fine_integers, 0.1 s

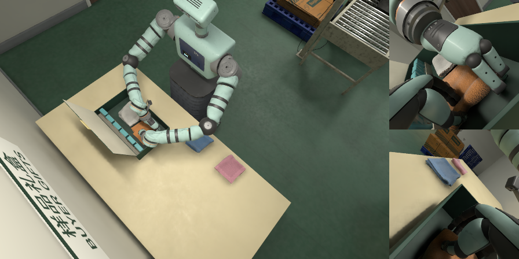R 482 87 33, 0 3 -100, -1 100 3, 20, tips 12 23 104, 18 56 106, 3 56 105. L 559 88 33, 0 3 -100, 0 100 3, 20, tips 12 -22 105, 18 -55 105, 4 -55 105. Base. Camera 771 563 1257, -34 -23 -91, -69 72 7
48187,8731,3345,-128,31385,464,2020,1226,2296,10448,1766,5589,10553,308,5562,10536,55877,8789,3286,-76,31407,481,2017,1242,-2244,10484,1810,-5521,10549,357,-5523,10516,0,0,0

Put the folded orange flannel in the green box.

48189,8686,3330,-127,31387,472,3147,1227,1488,10451,1758,6007,10571,308,5968,10556,55871,8751,3280,-74,31408,486,2863,1235,-1932,10494,1808,-6330,10546,358,-5929,10518,1,-3,-1
